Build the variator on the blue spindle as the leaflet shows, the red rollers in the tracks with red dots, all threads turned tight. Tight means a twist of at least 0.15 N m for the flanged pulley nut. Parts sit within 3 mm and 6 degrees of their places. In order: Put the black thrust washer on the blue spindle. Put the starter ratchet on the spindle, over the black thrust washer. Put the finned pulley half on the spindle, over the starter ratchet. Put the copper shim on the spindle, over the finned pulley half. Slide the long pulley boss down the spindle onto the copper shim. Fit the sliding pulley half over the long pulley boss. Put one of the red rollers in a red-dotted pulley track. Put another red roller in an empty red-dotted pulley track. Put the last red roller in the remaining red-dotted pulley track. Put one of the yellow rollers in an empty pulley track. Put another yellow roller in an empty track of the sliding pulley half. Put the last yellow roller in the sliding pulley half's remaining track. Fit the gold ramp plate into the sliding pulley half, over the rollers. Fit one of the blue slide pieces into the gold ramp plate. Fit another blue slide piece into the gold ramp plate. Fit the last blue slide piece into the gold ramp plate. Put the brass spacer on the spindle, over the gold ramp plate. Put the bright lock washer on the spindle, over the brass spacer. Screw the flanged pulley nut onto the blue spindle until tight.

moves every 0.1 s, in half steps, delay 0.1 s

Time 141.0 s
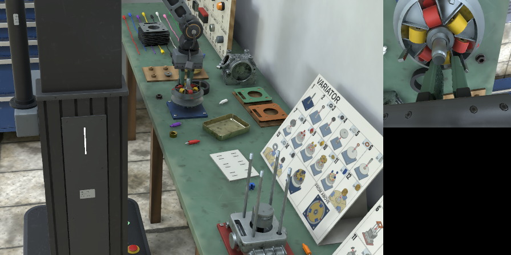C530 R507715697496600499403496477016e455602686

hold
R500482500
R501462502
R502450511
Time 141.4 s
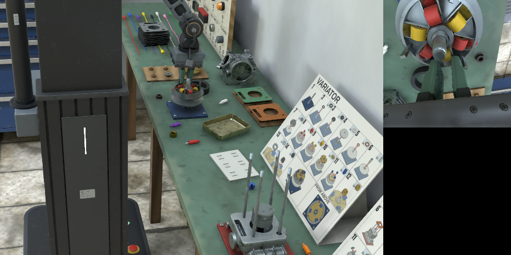C530 R507712697496600499403496477016e454601685

R503452524500500500528
R505480551
R507512578
R509526593501500497500
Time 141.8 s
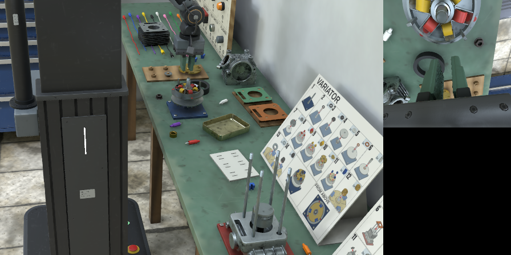C530 R507706705496600499403496476016e449599686

R508526595
R507528594
R510528594
R508528595501500497500
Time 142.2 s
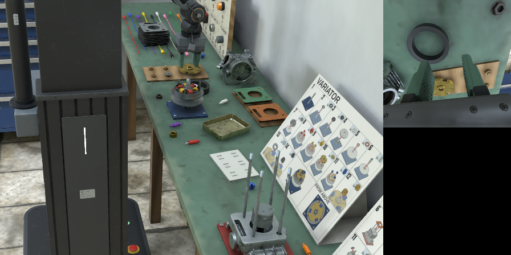C530 R509712726498600499403497477044e455604696

R507526594
R507528594
R509528593502500499500
R507524586
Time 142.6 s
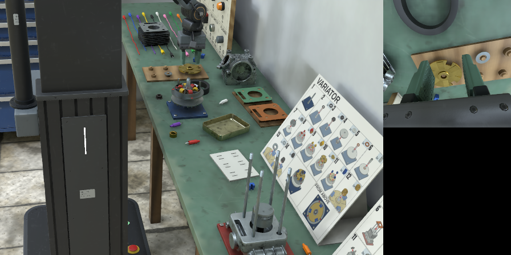C530 R510717747499600499403498477044e460612708

R506522576503500498500
R506518557
R505512539
R502504520
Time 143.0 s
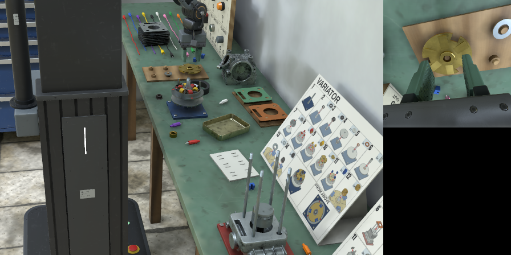C530 R511722762499600500403499476044e463620717

hold
R500500500499500498500
hold
R500500500500500500500
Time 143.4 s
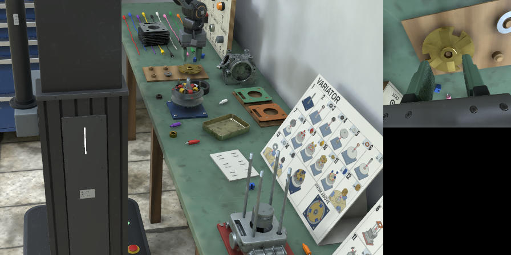C530 R512722764500600500403500477044e463621719

R499502498
R499514498
R497526499
R497532499
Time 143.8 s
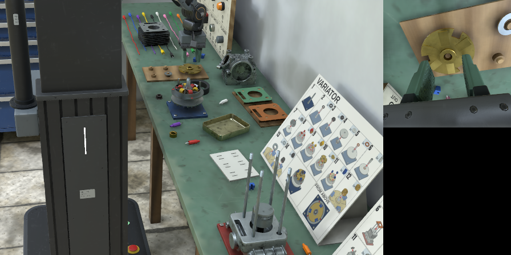C530 R511724764500600500403500477044e463621719

R497530499
R500524500
R500518500
R500510500
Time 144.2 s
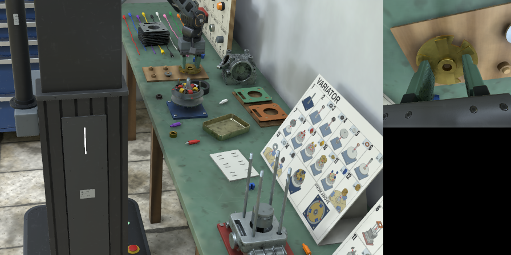C530 R511730764500600500403500477044e465625721

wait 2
R500500500500500500460
R500500500500500500460
R500500500500500500460
R500500500500500500461
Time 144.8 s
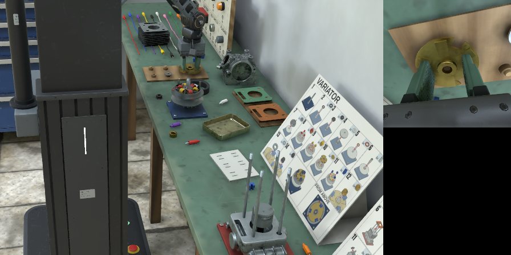C530 R511731764500600500403500477039e465625721

hold
hold
hold
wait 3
R500480500
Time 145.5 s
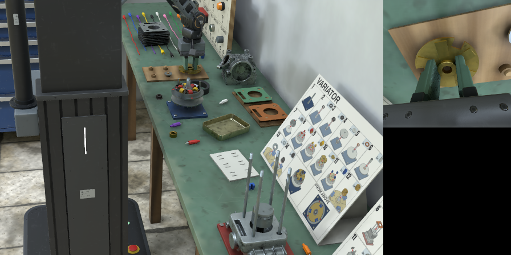C530 R511731764500600500403500477026e465625721

R501460497
R502446485
R503438470
R506428455
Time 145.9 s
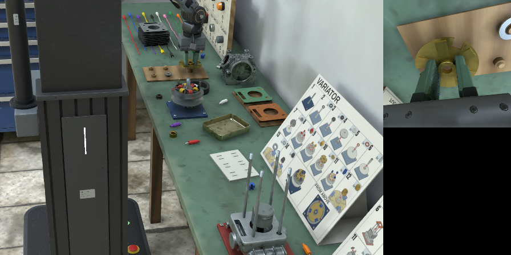C530 R511724762500600500403500477026e463621718

R506422440500498500500
R508426428
R511436417
R510452408
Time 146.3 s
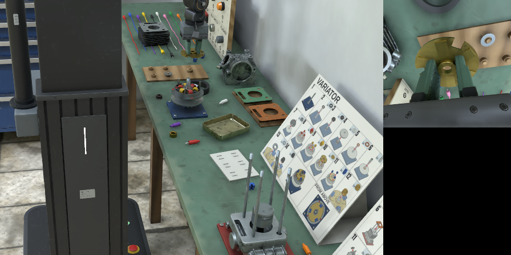C530 R513708749500600500403500476026e458610708

R511468401
R512484395
R511494393498498501500
R511498393
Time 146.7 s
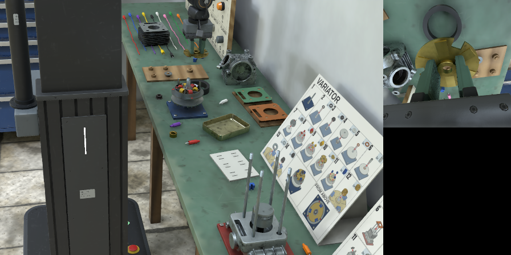C530 R515700728500600500403500476026e454603696

R512500395
R511500401
R510500411
R507500430
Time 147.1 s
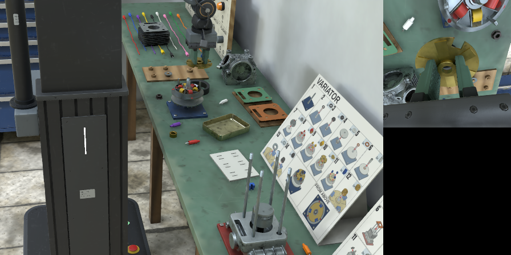C530 R518700705500600500403500475026e453601687

R507500454
R505500476
hold
hold
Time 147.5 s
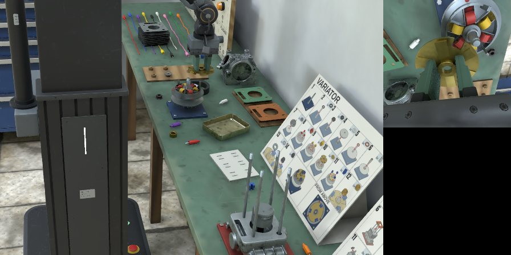C530 R520700694500600500403500475026e453601683

hold
R485500490500498500500
R467502480
R458504472500498500500
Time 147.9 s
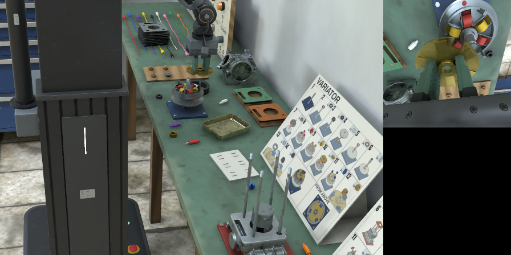C530 R517700692500600499403500474026e452600683

R458506472
R469514479500498500500
R482520490
R493520497
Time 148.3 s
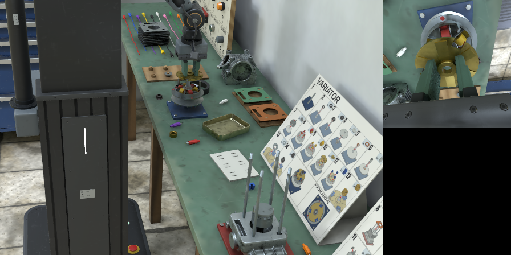C530 R510703687500600500404500473026e447598681

R497516499
R500512500
R500512500
R500516500
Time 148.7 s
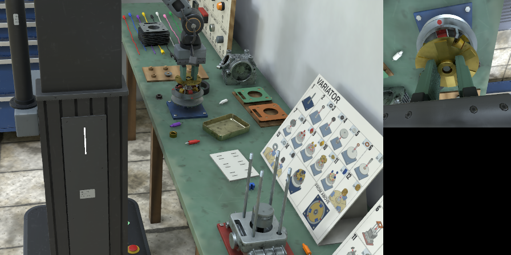C530 R509706687500600499404500473026e449599681

R500518500
R500520500
R500520500
R498514501
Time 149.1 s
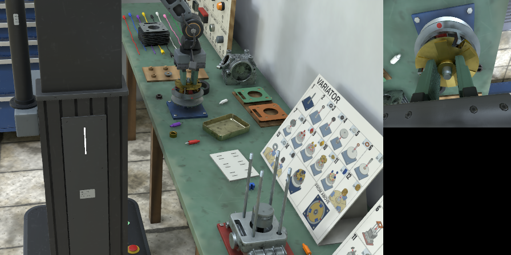C530 R509711687500600499404500473026e452600681

hold
hold
R500500500500500500510
hold
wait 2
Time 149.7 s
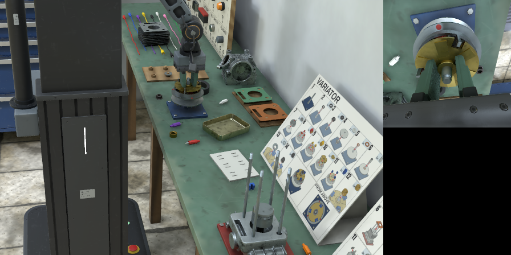C530 R509712687500600499404500473026e453600681

hold
hold
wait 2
R500480500
R500460500
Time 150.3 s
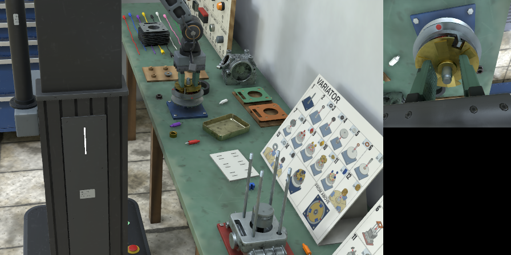C530 R509712687500600499404500473036e453601681

R497456507500498500500
R495464515500494500497
R493478520500492500500
R491490524500490500500
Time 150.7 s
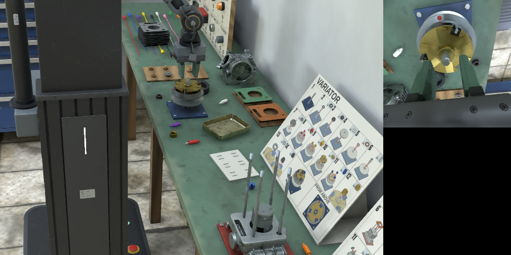C530 R509704688501600499404500471036e446598681

R487490540500484500500
R482488560501476502500
R479488578501472502500
R481488590500470500500
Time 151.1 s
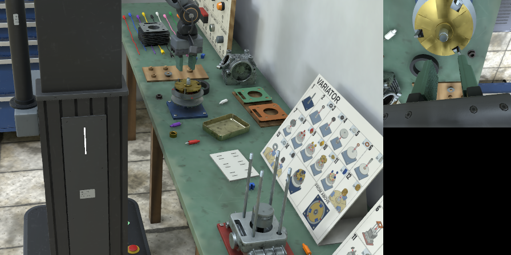C530 R505701697500600499409500459033e443597683

R487490599500470500500
R493492602501470502500
R499496603503472501500
R504498605502476499500
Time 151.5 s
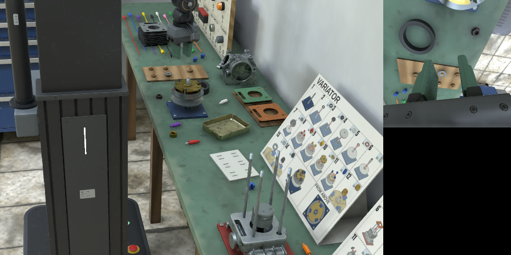C530 R502699718500600499421499439033e443597690

R508502603500478500500
R510506603501478502500
R512512602503478501500
R515518600502478499500
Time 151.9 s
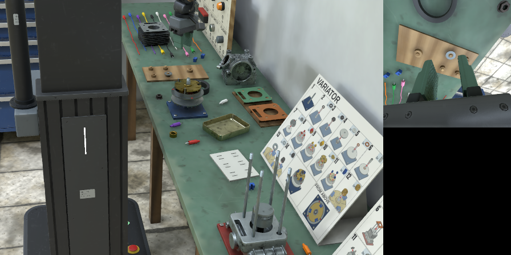C530 R503699741500600499433499426033e448602700

R519526598502478499500
R521536594503478501500
R524544591501478502500
R526550587500478500500
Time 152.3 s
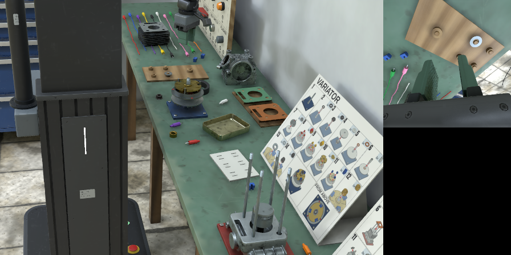C530 R506704763500600499447500415033e455611713

R529558583502480499500
R530560578502480499500
R529558569502482499500
R525552562502484499500
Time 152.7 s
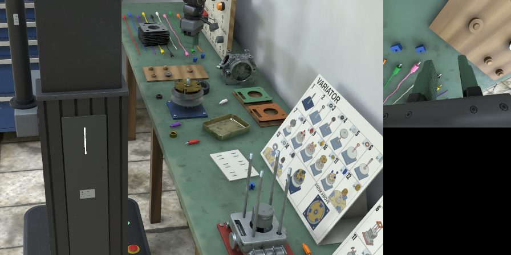C530 R512716782500600499461499408033e462628726

R519540547503488501500
R513528530503492501500
R508514514502496499500
hold
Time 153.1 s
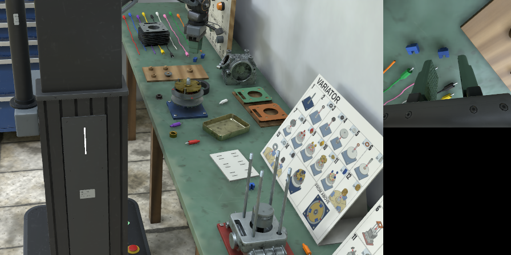C530 R516724792500600500470499405033e466642733

hold
hold
R503514501500502500500
R503526501500504500500
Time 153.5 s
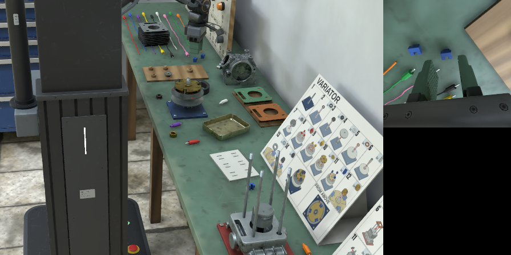C530 R516725793500600500471500404033e466643734

R502530499
R500528500
R500522500
R500518500
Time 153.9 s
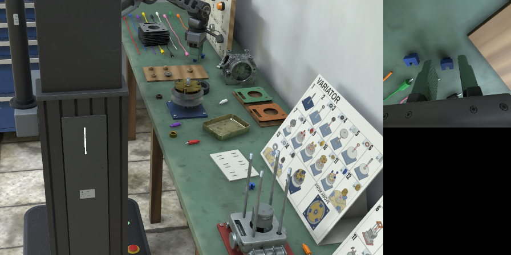C530 R517732793500600500469500405033e467647735

R500510500
hold
R500500500
R500500500500502500467
hold
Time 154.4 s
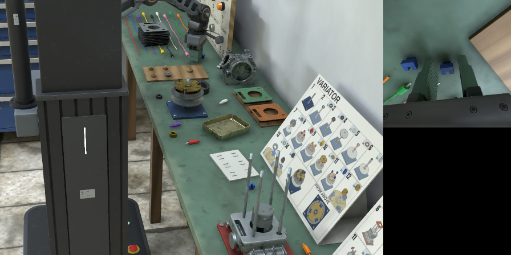C530 R517734793500600500469500405033e467648735

R500500500500500500500
hold
hold
hold
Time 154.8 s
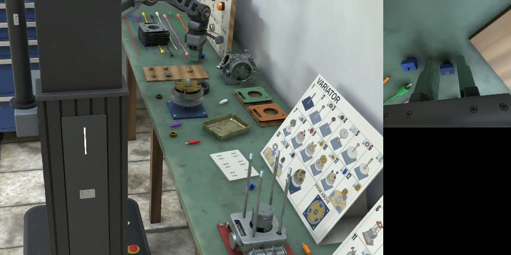C530 R517734793500600500469500405029e467648735

hold
hold
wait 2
R500480496
R497458488
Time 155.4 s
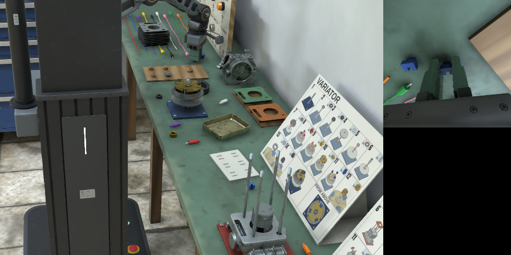C530 R517734793500600500469500405017e467648735

R495440468500502500500
R493432449
R491424433500504500500
R488424426498506501500
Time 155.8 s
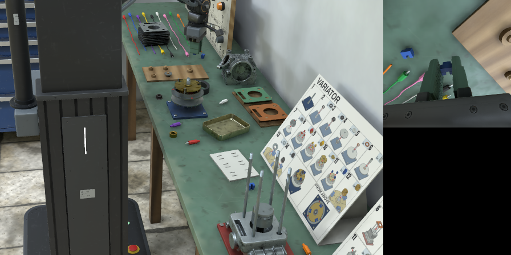C530 R516722786500600500468501405017e465635730

R488430417498506501500
R486438410498506501500
R485450404498508501500
R485462400498508501500
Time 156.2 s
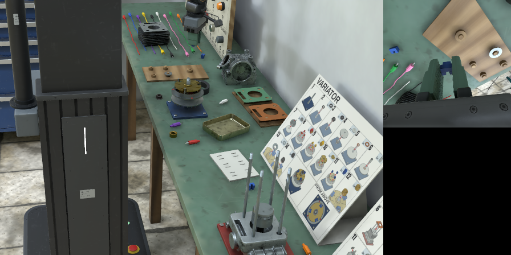C530 R513706768500600500464501407017e460617717

R484474395498510501500
R484484391498510501500
R484494391498510501500
R482500392500514500500
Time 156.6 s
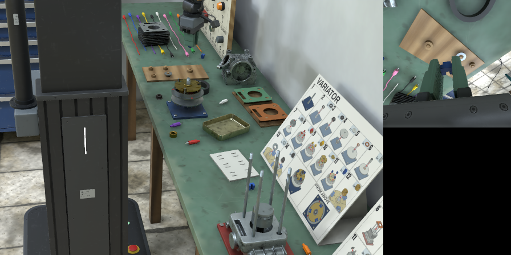C530 R510700745500600500457500410017e453605703

R482504392500516500500
R484506391498516501500
R484510391498518501500
R483512394498520501500
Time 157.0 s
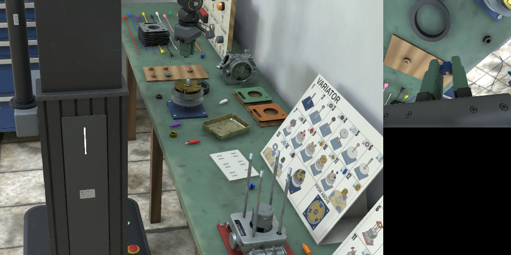C530 R506701721500600501447501415017e447599692

R485514400498522501500
R486514410498520501500
R490512432500516500500
R493510453499512498500
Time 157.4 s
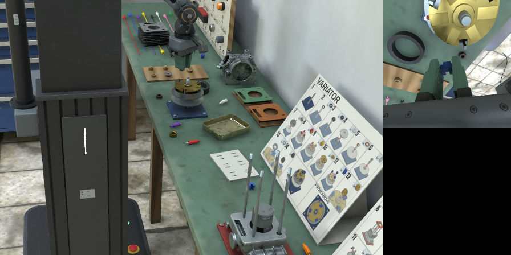C530 R503704699500600501435500424017e444597684

R497504476497506499500
hold
R500500500
hold
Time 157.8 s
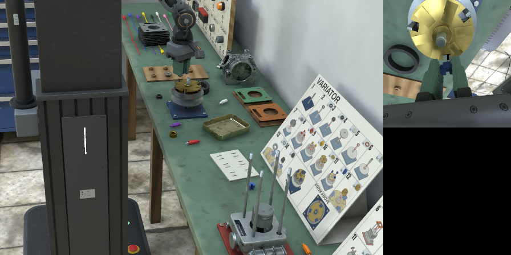C530 R502705693500600500430500428017e443597682

R500502500
R501506497503500501500
R501510495505500501500
R501514497504500502500
R500514500
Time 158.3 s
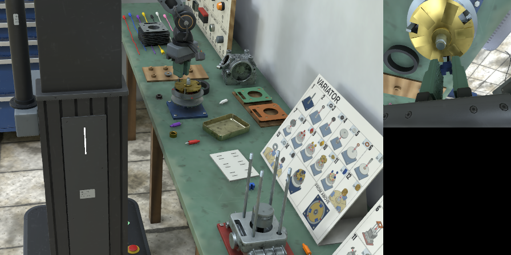C530 R503706693500600502431501428017e445597682

R498510501
R497508502
R498506504
R502504503
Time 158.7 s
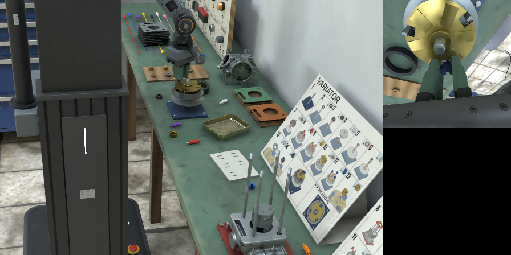C530 R502709693499600502431501428017e446598682

R501504502
R501506502
R500506500
hold
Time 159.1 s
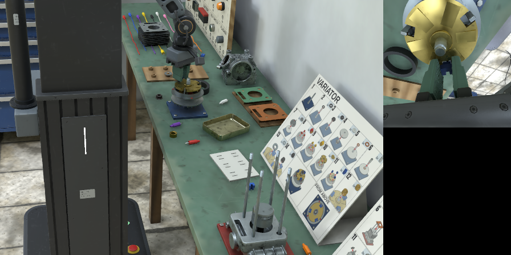C530 R502710693499600502431501428017e447598683

R500502500
R501502502
R501506502
R500508500
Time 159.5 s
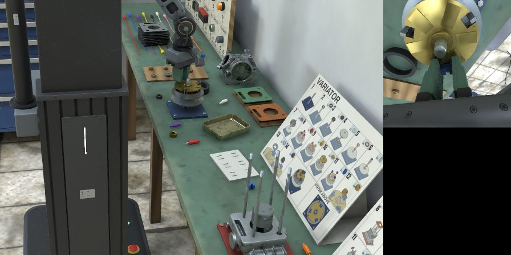C530 R503711693499600502431501428017e448598683

R499506498
hold
hold
hold
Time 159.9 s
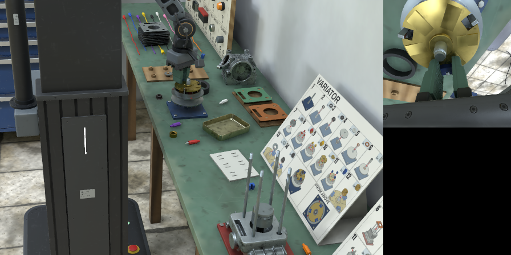C530 R503712693499600502431501428017e449599683

R500500500500500500510
hold
hold
hold
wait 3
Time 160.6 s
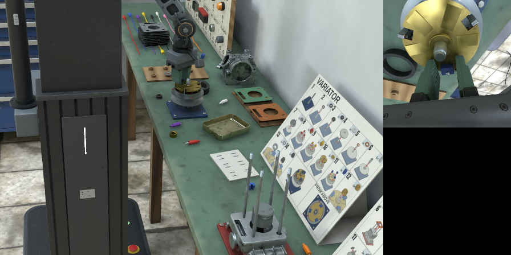C530 R503712693499600502431501428027e449599683

hold
R500478500
R502460503500502500500
R505464525501516502500
R511480549505534504507
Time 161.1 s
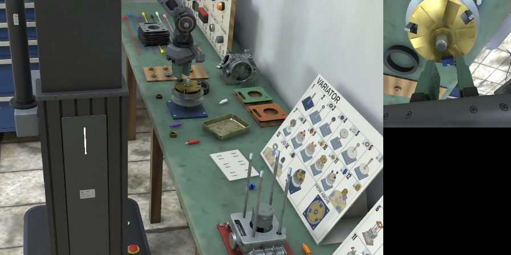C530 R503706694499600502429501430027e446597682

R516498570505548504500
R516512581507556503500
R516516586509560504500
R519516587509560504500
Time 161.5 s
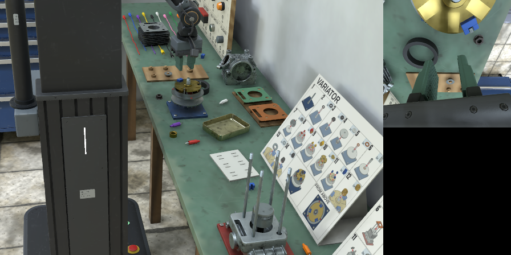C530 R506707710498600508408501461034e448599687

R521516585508560502500
R521516585509560499500
R519516587509560499500
R519516587511560498500
